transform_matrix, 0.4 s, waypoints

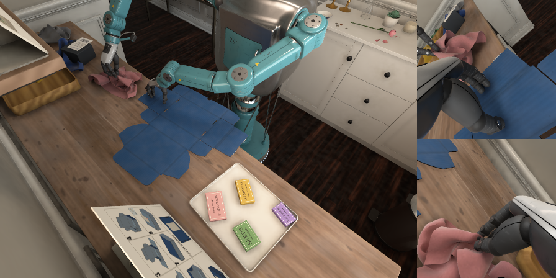R 572 -387 898, -1 0 -100, 95 31 -1, 0, tips 15 38 125, 21 52 126, 2 49 127. L 480 -197 818, 8 0 -100, -16 99 -1, 59, tips 12 -11 124, 21 -86 126, 4 -84 125. Base. Camera 910 531 1575, -45 -41 -80, -70 71 3
right matrix: -0.308 0.951 -0.010 0.572 0.951 0.308 0.000 -0.387 0.003 -0.009 -1.000 0.898; gripper: 0.000; thumb: 0.015 0.038 0.125; index: 0.021 0.052 0.126; middle: 0.002 0.049 0.127
left matrix: -0.984 -0.159 0.076 0.480 -0.159 0.987 0.002 -0.197 -0.075 -0.011 -0.997 0.818; gripper: 0.059; thumb: 0.012 -0.011 0.124; index: 0.021 -0.086 0.126; middle: 0.004 -0.084 0.125
base: 0.000 0.000 0.000

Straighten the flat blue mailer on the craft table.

right matrix: -0.310 0.951 -0.001 0.593 0.951 0.310 0.000 -0.391 0.001 -0.001 -1.000 0.871; thumb: 0.019 0.074 0.108; index: 0.019 0.029 0.114; middle: 0.006 0.035 0.119
left matrix: -0.991 -0.117 0.066 0.471 -0.118 0.993 0.002 -0.190 -0.065 -0.006 -0.998 0.809; gripper: 0.065; thumb: 0.017 -0.004 0.124; index: 0.021 -0.084 0.126; middle: 0.004 -0.085 0.125
